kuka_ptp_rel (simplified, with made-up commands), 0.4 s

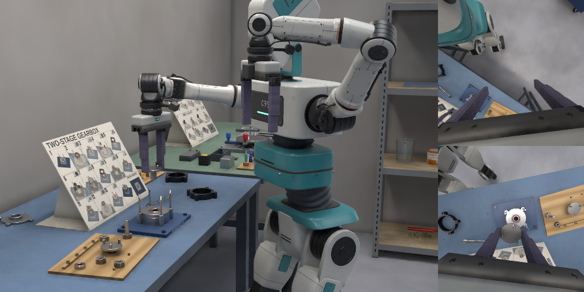R joints 98 14 -85 73 -84 99 -57, 517 -53 1029, -1 0 -100, 90 45 -1, 57. L joints -6 134 35 108 -40 95 -143, 336 285 1200, 0 0 -100, 0 100 0, 128. Torso joints 371. Base. Camera 1107 1613 1450, -43 -88 -20, -90 44 0

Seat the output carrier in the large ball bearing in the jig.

R: PTP_REL {A1 -5.95, A2 -3.84, A3 -3.39, A4 -2.66, A5 -4.30, A6 -6.28, A7 0.52}
R: GRIP(47.0)
L: PTP_REL {A1 0.04, A2 -0.07, A3 -0.03, A4 0.06, A5 -0.03, A6 0.00, A7 0.01}
